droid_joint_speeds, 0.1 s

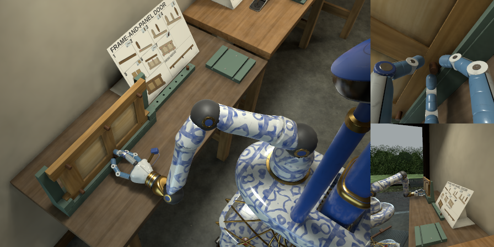R joints -34 63 24 104 38 -95 152, 583 340 67, 100 5 3, 3 0 -100, 28, tips 0 -22 146, 19 10 145, -20 10 145. Torso joints 429. Base. Camera -23 717 1242, 35 -45 -82, -79 -62 0

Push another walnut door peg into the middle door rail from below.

[0.01, -0.04, 0.01, 0.02, 0.01, 0.01, -0.01, 0.75, 0.000, 0.000, 0.000, 0.000, 0.000, 0.000, 0.004, 0.005, 0.012, 0.000, 0.000, 0.000, 0.00]
